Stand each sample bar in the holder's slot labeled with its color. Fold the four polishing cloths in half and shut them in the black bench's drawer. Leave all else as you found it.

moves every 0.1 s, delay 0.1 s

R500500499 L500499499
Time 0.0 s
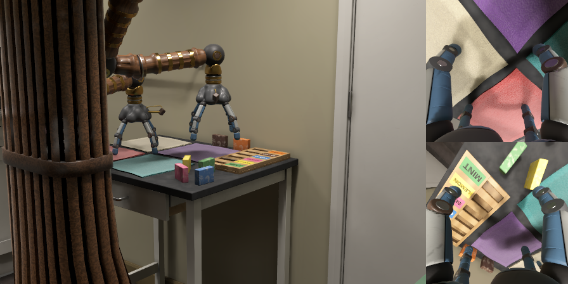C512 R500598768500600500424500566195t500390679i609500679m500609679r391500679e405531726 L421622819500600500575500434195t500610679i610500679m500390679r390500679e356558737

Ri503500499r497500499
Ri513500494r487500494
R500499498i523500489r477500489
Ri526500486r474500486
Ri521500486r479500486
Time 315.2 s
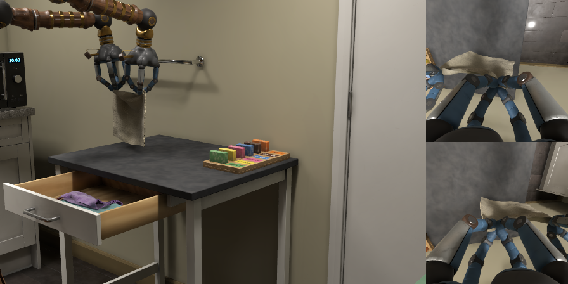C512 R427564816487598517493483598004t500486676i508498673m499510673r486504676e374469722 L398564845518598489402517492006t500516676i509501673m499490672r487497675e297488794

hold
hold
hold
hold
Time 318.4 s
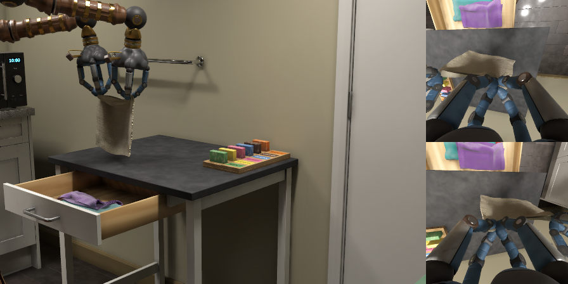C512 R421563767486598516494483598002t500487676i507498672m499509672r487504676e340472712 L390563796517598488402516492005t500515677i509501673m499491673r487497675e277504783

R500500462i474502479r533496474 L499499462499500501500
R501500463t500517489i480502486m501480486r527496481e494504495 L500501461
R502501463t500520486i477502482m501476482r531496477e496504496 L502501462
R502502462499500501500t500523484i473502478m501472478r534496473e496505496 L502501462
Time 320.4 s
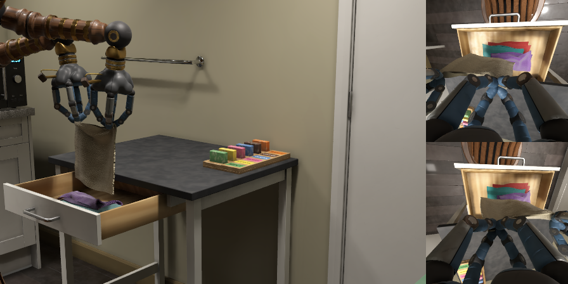C512 R417577692484598514494485599003t500487676i508498673m499509673r486504676e326489695 L385577720516598486401515491005t500516677i509501673m499491673r487497676e278526762

R492514479 L492514479t500488493i488499492m501512492r517503489
R493513481 L494513481i489499493m501511493r516503490
R495511484 L494511484t500489494i490499494m501510494r515503491
R495508487 L495508486
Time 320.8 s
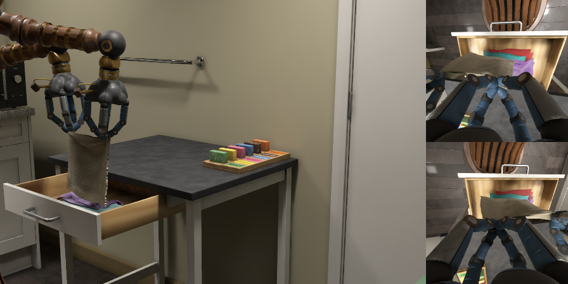C512 R413584684484598514494485599003t500487676i508498673m499509673r486504676e324493691 L382584711516598486401515492005t500516677i509501673m499491673r487497675e276527759

R496506489 L496506489
R497505491 L497505492
L498503495
L500500497
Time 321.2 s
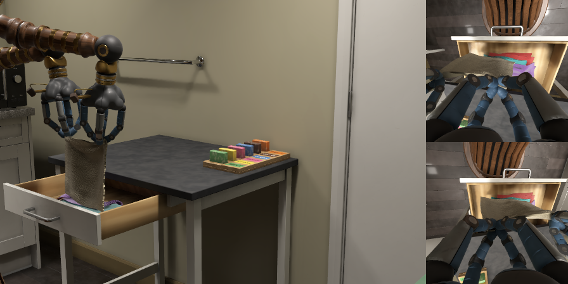C512 R412586680484598514494485599003t500487676i508498673m499509673r486504676e323494689 L380587708516598486401515491005t500515677i509501674m499490673r487497676e275528758

hold
hold
R500500498
hold
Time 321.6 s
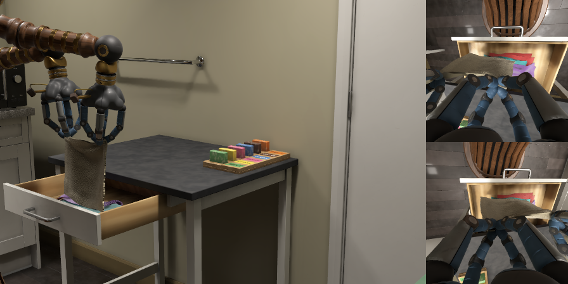C512 R412586680484598513494485599003t500487676i508498673m499509673r486504676e323494689 L380587707516598486401514491005t500515677i509501674m499490673r487497676e275528758

hold
L499500499
hold
hold
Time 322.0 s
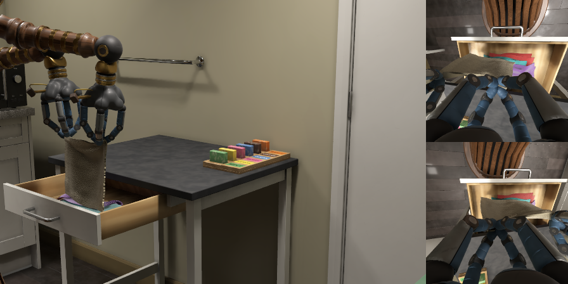C512 R412586680484598513494485599003t500487676i508498673m499509673r486504676e323495689 L380587707516598486401514491005t500515677i509501674m499490673r487497676e275528758

hold
hold
hold
hold
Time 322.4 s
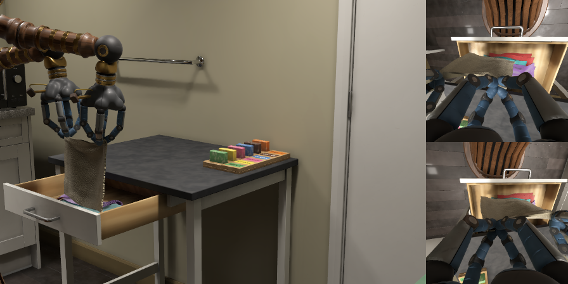C512 R412586680484598513494485599003t500487676i508498673m499509673r486504676e323495689 L380587707516598486401515491005t500515677i509501674m499490673r487497676e275528758

hold
hold
hold
hold
hold
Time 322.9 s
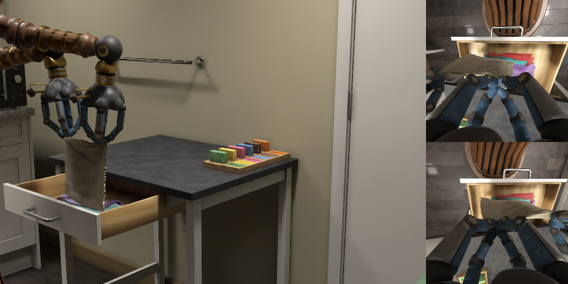C512 R412586680484598513494485599003t500487676i508498673m499509673r486504676e323495689 L380587707516598486401515491005t500515677i509501674m499490673r487497676e275528758

hold
hold
hold
R499501498 L499500497
